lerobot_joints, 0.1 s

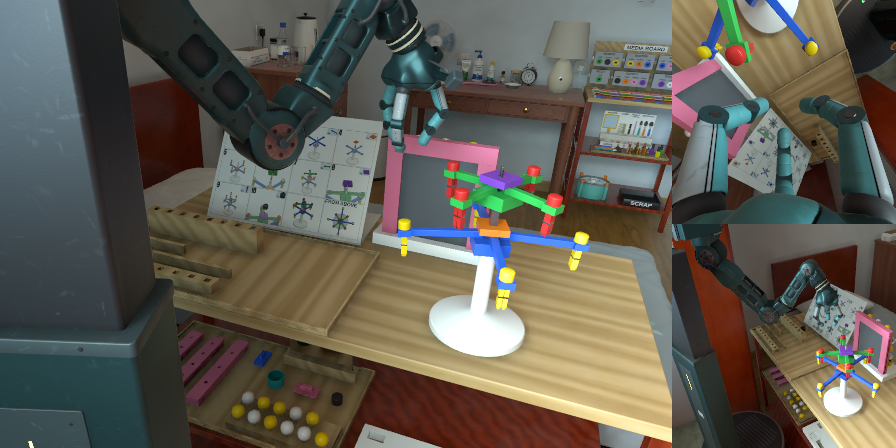R joints 55 33 111 -14 -105 -159, 339 -397 1106, 10 -1 -99, -12 99 -2, 42, tips 0 -30 152, 26 15 152, -25 15 152. Torso joints 771. Base. Camera -529 -294 1340, 91 1 -42, 3 -100 3
{"j1.pos": 55.2, "j2.pos": 33.5, "j3.pos": 111.5, "j4.pos": -14.2, "j5.pos": -105.1, "j6.pos": -159.0, "grip.pos": 29, "thumb_x.pos": 0.0, "thumb_y.pos": -29.7, "thumb_z.pos": 152.4, "index_x.pos": 25.8, "index_y.pos": 14.9, "index_z.pos": 152.5, "middle_x.pos": -25.3, "middle_y.pos": 14.6, "middle_z.pos": 152.4, "t1.pos": 770.7, "forward.pos": 0.0, "left.pos": 0.0, "turn_left.pos": 0.0}

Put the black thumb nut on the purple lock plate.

{"j1.pos": 49.6, "j2.pos": 29.1, "j3.pos": 114.6, "j4.pos": -12.8, "j5.pos": -103.7, "j6.pos": -159.1, "grip.pos": 29, "thumb_x.pos": 0.0, "thumb_y.pos": -29.5, "thumb_z.pos": 152.5, "index_x.pos": 26.1, "index_y.pos": 14.5, "index_z.pos": 152.4, "middle_x.pos": -25.4, "middle_y.pos": 14.7, "middle_z.pos": 152.0, "t1.pos": 770.7, "forward.pos": 0.0, "left.pos": 0.0, "turn_left.pos": 0.0}
